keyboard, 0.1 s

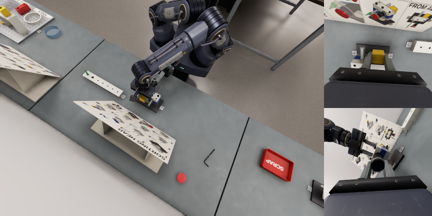R 26 717 465, -50 0 -87, -42 87 24, 36. L -37 708 354, -1 100 0, -87 -1 50, 33. Base. Camera 1648, 8 92 39, 100 -9 0

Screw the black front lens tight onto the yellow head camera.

R> r1 k1 l2 x36 L> x33
